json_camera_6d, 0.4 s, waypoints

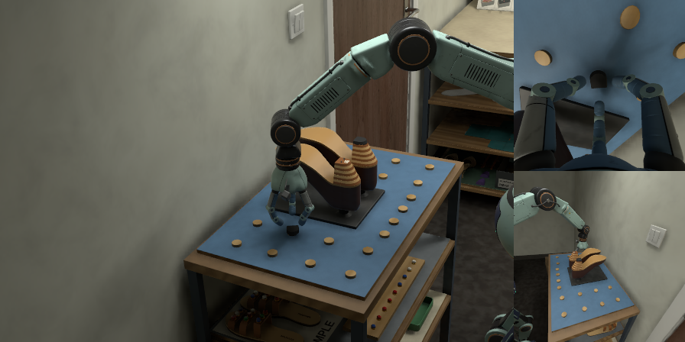R 88 118 1771, 8 88 47, -80 -23 56, 46, tips 0 -31 147, 26 15 147, -27 15 147. Base. Camera 1001, -7 -88 -47
{"arm": {"position": [0.088, 0.118, 1.771], "rotation": [-0.597, 0.417, -0.685, -0.798, -0.229, 0.557], "gripper": 0.046, "thumb": [0.000, -0.031, 0.147], "index": [0.026, 0.015, 0.147], "middle": [-0.027, 0.015, 0.147]}, "base": [0.000, 0.000, 0.000]}

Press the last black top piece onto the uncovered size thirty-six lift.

{"arm": {"position": [0.091, 0.132, 1.778], "rotation": [-0.545, 0.430, -0.720, -0.835, -0.202, 0.512], "gripper": 0.045, "thumb": [0.000, -0.031, 0.147], "index": [0.026, 0.015, 0.147], "middle": [-0.027, 0.015, 0.147]}, "base": [0.000, 0.000, 0.001]}
